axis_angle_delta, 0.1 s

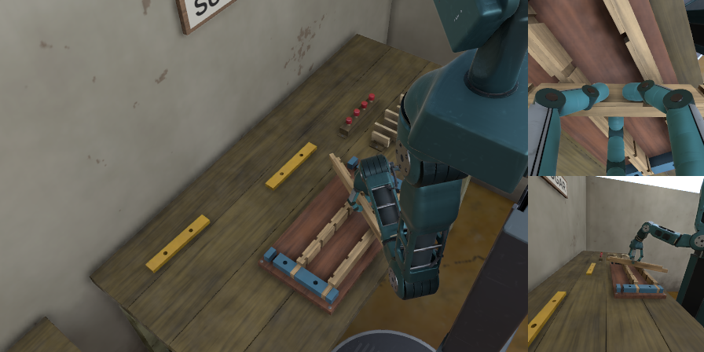R 281 -198 94, 0 0 -100, -50 87 0, 23, tips 0 -18 151, 15 9 150, -21 12 152. Base. Camera -101 593 1260, 45 -46 -77, -77 -63 -7

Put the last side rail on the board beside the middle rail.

position: 0.0 0.0 1.4; gripper: 0.8; thumb: 0.0 0.6 -0.2; index: -0.9 -0.5 -0.4; middle: 1.5 -0.9 -0.7
base: 0.0 0.0 0.0
